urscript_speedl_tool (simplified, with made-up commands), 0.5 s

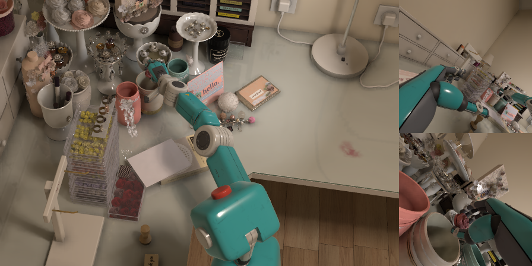R -67 1451 1325, -28 78 56, -38 -63 68, 25, tips 10 13 82, 14 47 83, 3 49 83, -8 43 80, -18 44 72. L -97 1424 631, 30 -16 94, 95 17 -28, 63, tips 10 8 81, 14 -69 82, 3 -70 83, -8 -70 80, -19 -69 68. Camera 1603, 4 79 61, 100 -6 0

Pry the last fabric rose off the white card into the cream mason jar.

right: speedl(in_tool([0.001, -0.025, 0.036, 0.00, 0.00, 0.00]), a=5)
right: rq_move(215)
right: set_thumb([0.000, 0.000, 0.000])
right: set_index([0.000, 0.000, 0.000])
right: set_middle([0.000, 0.000, 0.000])
right: set_ring([0.000, 0.000, 0.000])
right: set_little([0.000, 0.000, 0.000])
left: speedl(in_tool([0.000, 0.000, 0.000, 0.00, 0.00, 0.00]), a=5)
left: rq_move(0)
left: set_thumb([0.000, 0.000, 0.000])
left: set_index([0.000, 0.000, 0.000])
left: set_middle([0.000, 0.000, 0.000])
left: set_ring([0.000, 0.000, 0.000])
left: set_little([0.000, 0.000, 0.000])
